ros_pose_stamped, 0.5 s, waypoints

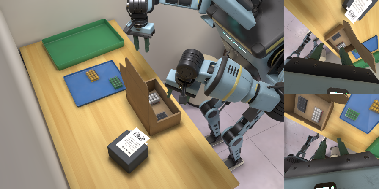R 530 -178 216, -1 12 -99, 63 -77 -10, 36. L 562 169 254, 0 -21 -98, 65 -74 16, 53. Base. Camera 993 749 1086, -29 -59 -75, -89 46 -1
right_pose: {position: {x: 0.5299, y: -0.1775, z: 0.2163}, orientation: {x: -0.940, y: -0.335, z: -0.017, w: 0.059}}
right_gripper: {position: 0.0363}
left_pose: {position: {x: 0.5624, y: 0.1690, z: 0.2536}, orientation: {x: 0.933, y: 0.343, z: -0.038, w: 0.101}}
left_gripper: {position: 0.0529}
base: {forward: 0.0000, left: 0.0000, turn_left: 0.000}

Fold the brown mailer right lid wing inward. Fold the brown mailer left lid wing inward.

right_pose: {position: {x: 0.6173, y: -0.1658, z: 0.2411}, orientation: {x: -0.812, y: -0.573, z: -0.063, w: 0.089}}
left_pose: {position: {x: 0.6363, y: 0.2134, z: 0.2342}, orientation: {x: 0.799, y: 0.570, z: -0.111, w: 0.153}}
left_gripper: {position: 0.0378}
base: {forward: 0.0001, left: 0.0001, turn_left: 0.000}
